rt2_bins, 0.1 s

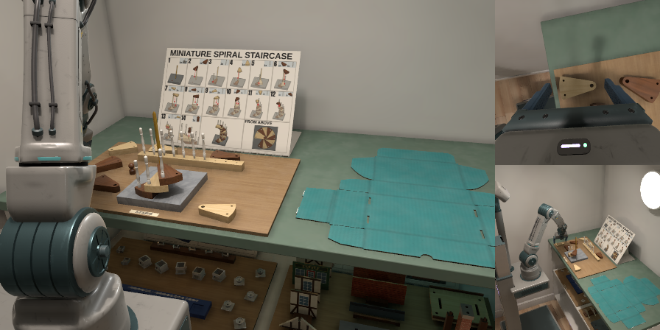R 457 297 55, 5 40 -91, 99 -15 0, 104. Camera -319 -362 511, 87 22 -44, 23 -97 -3

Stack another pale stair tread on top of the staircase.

0 128 128 122 128 128 129 14
